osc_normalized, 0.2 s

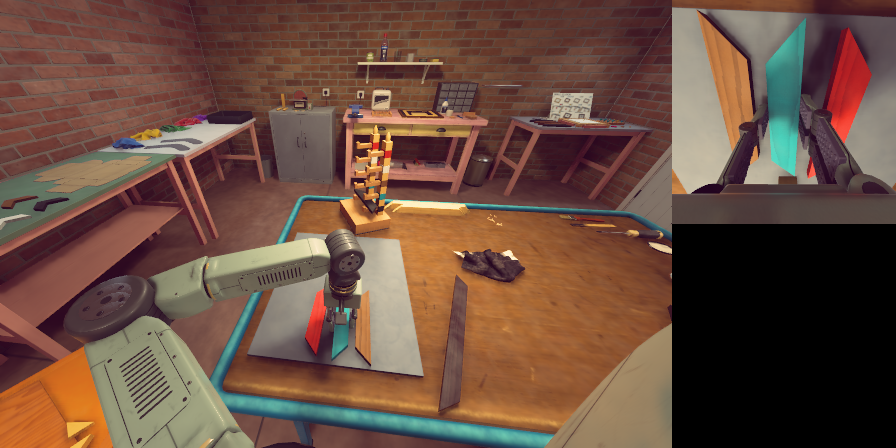R 516 -214 28, 0 0 -100, 55 84 0, 36. Base. Head -29 36. Camera 233 -42 578, 71 -39 -58, -48 -88 0

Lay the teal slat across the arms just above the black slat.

[0.000, 0.000, 0.131, 0.000, 0.000, 0.000, 1.00, 0.000, 0.000, 0.000, 0.000, 0.000]
